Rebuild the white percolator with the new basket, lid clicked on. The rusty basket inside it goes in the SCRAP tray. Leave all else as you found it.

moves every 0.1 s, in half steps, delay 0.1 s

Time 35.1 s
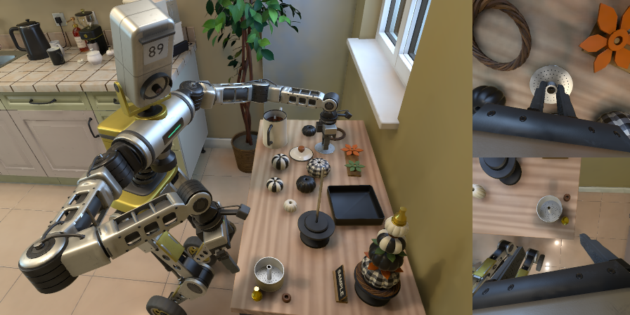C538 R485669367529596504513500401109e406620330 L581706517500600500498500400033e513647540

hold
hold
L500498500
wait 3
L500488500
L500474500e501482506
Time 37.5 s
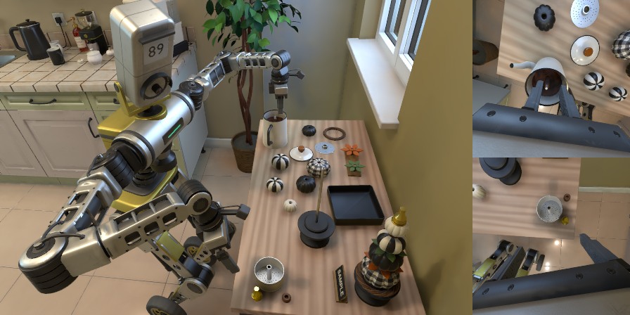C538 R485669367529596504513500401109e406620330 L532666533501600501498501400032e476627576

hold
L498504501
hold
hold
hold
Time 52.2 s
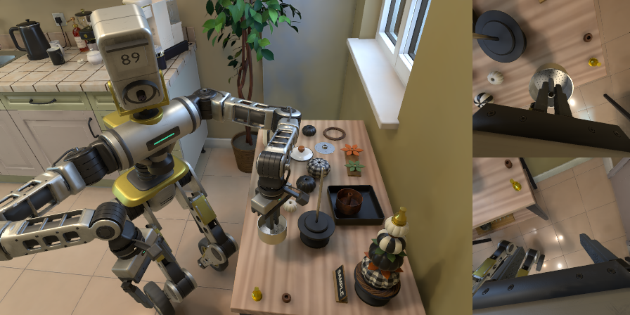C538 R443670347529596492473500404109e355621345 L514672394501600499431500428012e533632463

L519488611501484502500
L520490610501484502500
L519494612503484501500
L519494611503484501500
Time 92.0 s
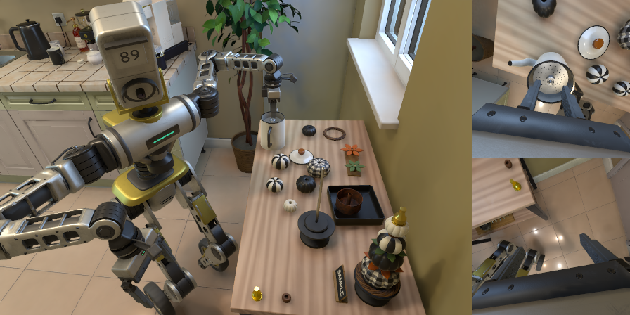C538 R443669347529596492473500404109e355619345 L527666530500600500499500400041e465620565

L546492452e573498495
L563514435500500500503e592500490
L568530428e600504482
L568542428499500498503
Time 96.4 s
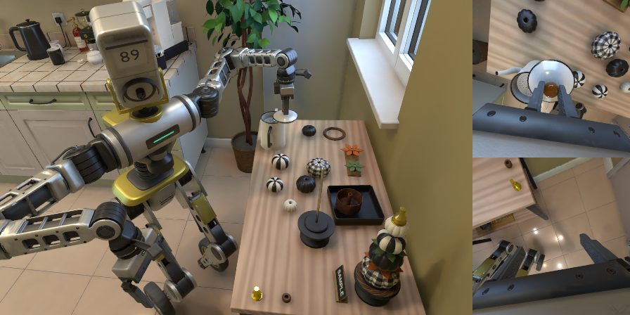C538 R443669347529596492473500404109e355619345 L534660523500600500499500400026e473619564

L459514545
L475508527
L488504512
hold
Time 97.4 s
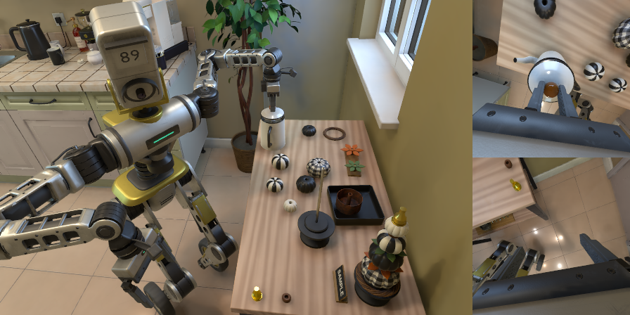C538 R443669347529596492473500404109e355619345 L526663531500600500499500400026e463620565

L500508500
L500510500
L503510501
L503510501
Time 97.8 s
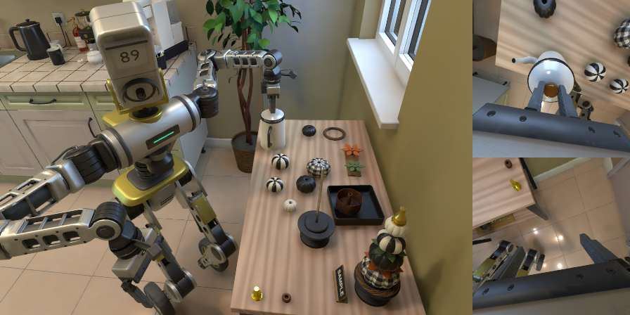C538 R443669347529596492473500404109e355619345 L526665531500600500499500400026e463620565

L500510500
L497510499
L500510500
L500512500
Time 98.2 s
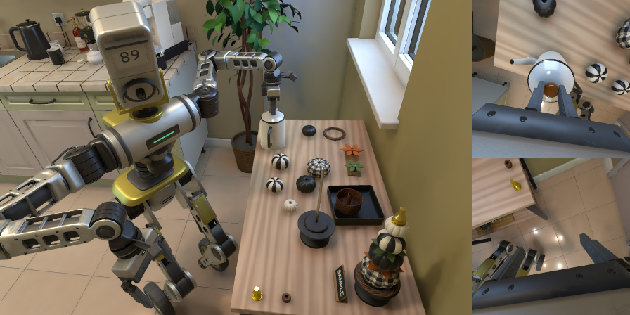C538 R443669347529596492473500404109e355619345 L526667531500600500499500400026e463620565

L500516500
L500522500
L500524500
L500500500
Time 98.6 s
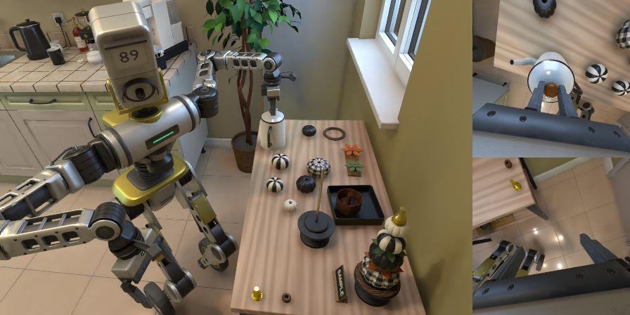C538 R442669347529595492473500404109e355619345 L526667531501600500499500400026e463620565

hold
hold
hold
hold
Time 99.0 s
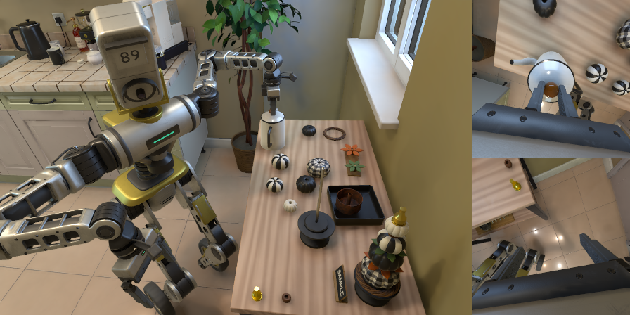C538 R443669347529596492473500404109e355619345 L526667531500600500499500400026e463620565

hold
L500498500
L500496500
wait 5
L500498500
L499500498500500500524
hold
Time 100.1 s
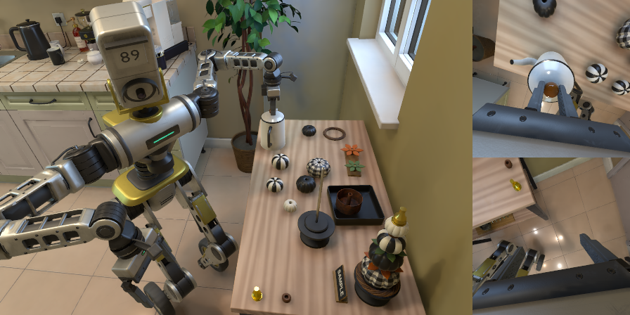C538 R443669347529596492473500404109e355619345 L526667531500600500499500400026e463620565

L500500500
hold
L500500500
L500488500
L502474499500500500510
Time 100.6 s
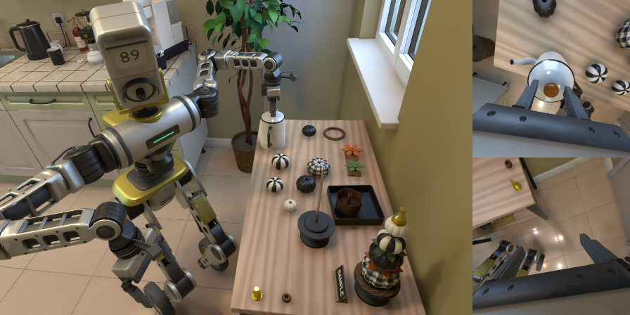C538 R443669347529596492473500404109e355619345 L526667531500600500499500400050e463620565

L513464499
L529460500500500500509
L559468499
L586482500500500500508
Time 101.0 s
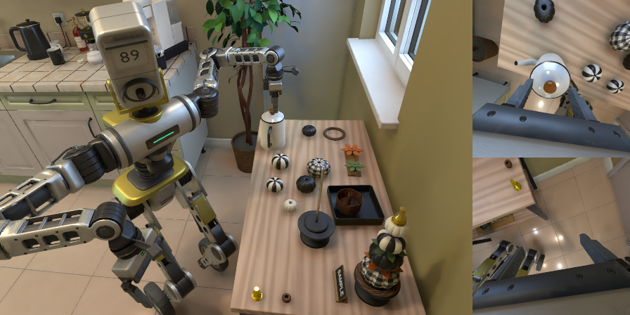C538 R443669347529596492473500404109e355619345 L529660531500600500499500400069e466618565

L595492500e583476483
L589494500
L566496500
L544500499
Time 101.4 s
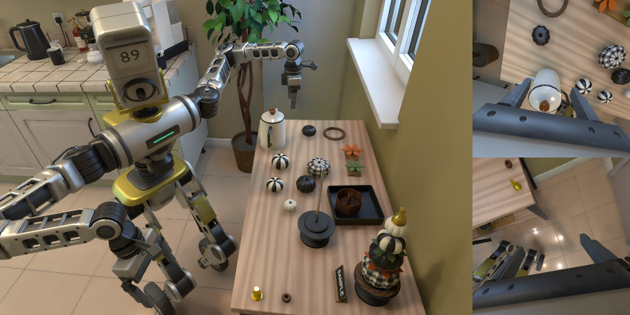C538 R443669347529596492473500404109e355619345 L548657531499600500499500400077e484614562

L520500500
L504498500501500497503
hold
L500500500
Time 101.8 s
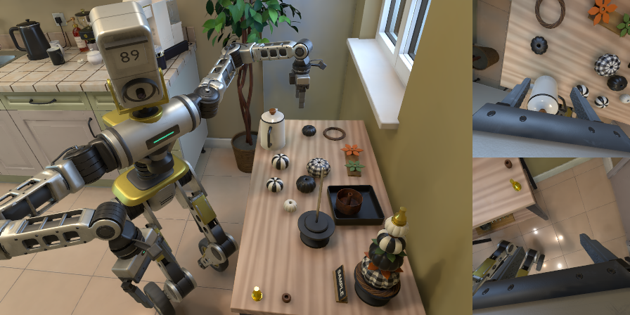C538 R443669347529596492473500404109e355619345 L553657531500600500499500400080e488615560

hold
hold
hold
hold
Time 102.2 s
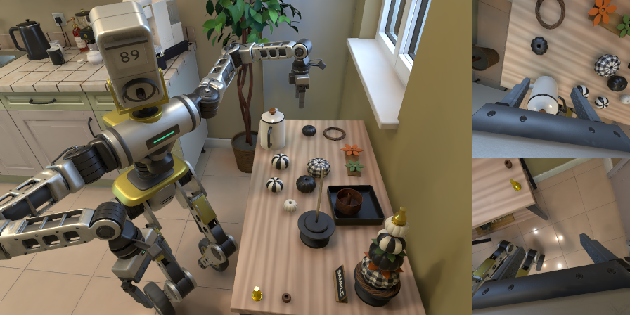C538 R443669347529596492473500404109e355619345 L553657531501600500499500400080e488615560

hold
hold
hold
hold
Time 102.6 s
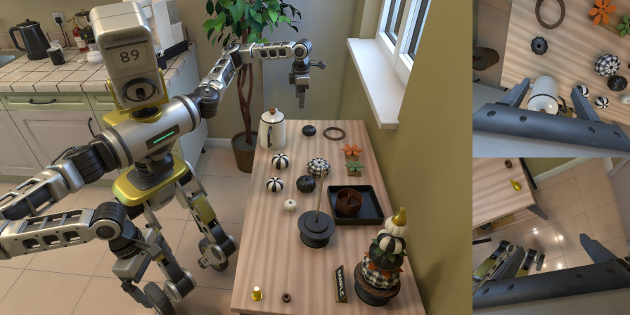C538 R443669347529596492473500404109e355619345 L553657531501600500499500400080e488615560

done
